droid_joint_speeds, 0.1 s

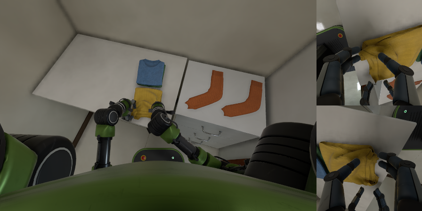R joints -53 -16 125 -39 -73 -127, 362 9 840, 23 7 -97, -97 0 -23, 42, tips 0 -30 145, 12 29 147, -12 29 147. L joints -2 -29 134 24 -58 154, 376 151 838, 18 -15 -97, 88 -41 22, 40, tips 0 29 146, 12 -28 147, -12 -28 147. Torso joints 590. Base. Camera 90 0 1572, 40 0 -91, 0 -100 0

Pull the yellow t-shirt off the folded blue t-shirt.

[-0.03, -0.01, 0.03, -0.06, 0.02, -0.02, 0.65, 0.000, 0.000, 0.000, 0.000, 0.000, 0.000, 0.000, 0.000, 0.000, -0.02, -0.02, 0.04, -0.04, 0.05, 0.02, 0.65, 0.000, 0.000, 0.000, 0.000, 0.000, 0.000, 0.000, 0.000, 0.000, 0.000, 0.000, 0.000, 0.00]
